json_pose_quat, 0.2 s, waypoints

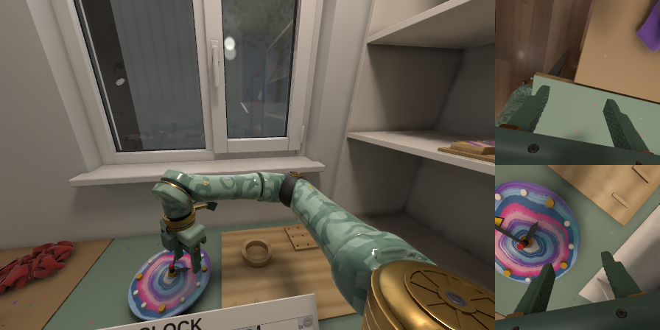R 488 -205 191, 0 0 -100, -99 -15 0, 60. L 585 306 182, 0 0 -100, 78 -63 -1, 70. Base. Camera 161 -70 576, 62 -70 -35, -75 -66 0
{"right": {"position": [0.488, -0.205, 0.191], "rotation": [0.001, -0.759, 0.651, 0.002], "gripper": 0.060}, "left": {"position": [0.585, 0.306, 0.182], "rotation": [0.003, -0.902, -0.431, 0.001], "gripper": 0.070}, "base": [0.000, 0.000, 0.000]}

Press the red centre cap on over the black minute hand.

{"done": true}
